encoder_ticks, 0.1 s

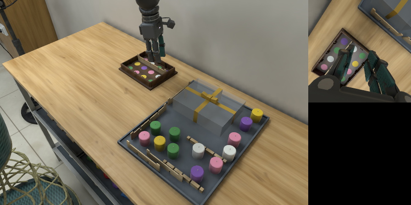R joints 142 -3 15 94 -20 -48 85, 793 -90 132, 6 -13 -99, -85 -53 2, 36. Torso joints 539. Base. Camera 307 -778 675, 40 60 -69, 81 -58 -3
3663,2012,2217,3121,1826,1500,3014,36,539,0,0,2048

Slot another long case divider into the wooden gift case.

3681,2055,2228,3159,1792,1506,2928,36,539,0,0,2048
